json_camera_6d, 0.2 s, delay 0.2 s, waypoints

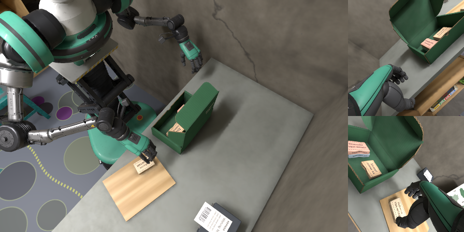R -125 135 884, -3 55 84, 95 28 -15, 66, tips 15 6 124, 21 87 125, 4 87 126, -12 87 121, -28 89 109. L 74 -241 1115, 4 52 85, -67 -62 41, 52, tips 15 -13 124, 21 -80 125, 4 -80 125, -12 -81 121, -27 -82 109. Base. Camera 1755, 1 -48 -88
{"right": {"position": [-0.125, 0.135, 0.884], "rotation": [0.315, -0.789, 0.528, 0.948, 0.282, -0.145], "gripper": 0.066, "thumb": [0.015, 0.006, 0.124], "index": [0.021, 0.087, 0.125], "middle": [0.004, 0.087, 0.126], "ring": [-0.012, 0.087, 0.121], "little": [-0.028, 0.089, 0.109]}, "left": {"position": [0.074, -0.241, 1.115], "rotation": [-0.743, 0.587, -0.323, -0.668, -0.621, 0.410], "gripper": 0.052, "thumb": [0.015, -0.013, 0.124], "index": [0.021, -0.080, 0.125], "middle": [0.004, -0.080, 0.125], "ring": [-0.012, -0.081, 0.121], "little": [-0.027, -0.082, 0.109]}, "base": [0.000, 0.000, 0.000]}

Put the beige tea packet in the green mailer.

{"right": {"position": [-0.120, 0.161, 0.875], "rotation": [0.773, -0.551, 0.314, 0.634, 0.683, -0.361], "gripper": 0.066, "thumb": [0.015, 0.007, 0.124], "index": [0.021, 0.087, 0.125], "middle": [0.004, 0.087, 0.125], "ring": [-0.012, 0.087, 0.121], "little": [-0.028, 0.090, 0.109]}, "left": {"position": [0.075, -0.241, 1.115], "rotation": [-0.743, 0.587, -0.323, -0.668, -0.621, 0.410], "gripper": 0.052, "thumb": [0.015, -0.013, 0.124], "index": [0.021, -0.080, 0.125], "middle": [0.004, -0.079, 0.125], "ring": [-0.012, -0.080, 0.121], "little": [-0.027, -0.083, 0.109]}, "base": [0.000, 0.000, 0.000]}
